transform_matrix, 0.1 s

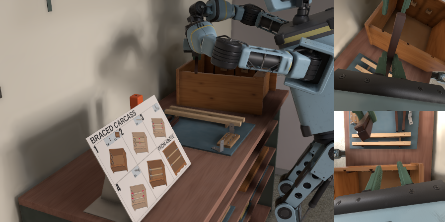R 564 -76 309, -8 43 -90, 99 9 -5, 36. L 528 47 304, 15 -69 -71, -98 -20 0, 13. Base. Camera 44 1826 750, 32 -88 -36, -94 -33 -2
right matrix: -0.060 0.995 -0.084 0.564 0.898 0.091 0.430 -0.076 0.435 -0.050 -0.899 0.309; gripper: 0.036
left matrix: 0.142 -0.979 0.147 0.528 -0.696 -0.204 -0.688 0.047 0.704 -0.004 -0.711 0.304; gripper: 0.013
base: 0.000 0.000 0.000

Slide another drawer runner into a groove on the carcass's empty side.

right matrix: -0.114 0.984 -0.134 0.550 0.757 0.173 0.630 -0.053 0.643 -0.030 -0.765 0.352; gripper: 0.044
left matrix: 0.142 -0.979 0.146 0.528 -0.696 -0.204 -0.688 0.047 0.704 -0.004 -0.711 0.304; gripper: 0.000
